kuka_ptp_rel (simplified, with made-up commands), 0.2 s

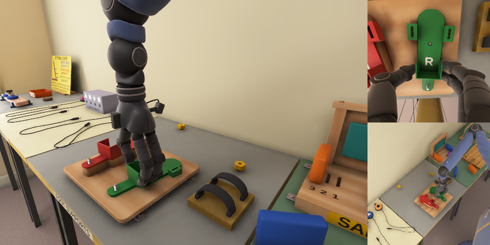R joints 107 51 -124 129 -67 -5 -80, 569 -286 836, 1 0 -100, -44 -90 0, 52, tips 0 -38 176, 15 37 178, -15 37 178. Torso joints 667. Camera 204 -547 1112, 88 34 -34, 36 -93 0

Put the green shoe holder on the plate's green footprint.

PTP_REL {A1 -0.14, A2 -0.01, A3 -0.03, A4 -0.06, A5 0.07, A6 -0.13, A7 -0.05}
GRIP(37.0)
SET_thumb({thumb_x 0.0, thumb_y -2.4, thumb_z 1.0})
SET_index({index_x 0.0, index_y 1.6, index_z 0.6})
SET_middle({middle_x 0.0, middle_y 2.0, middle_z 0.6})
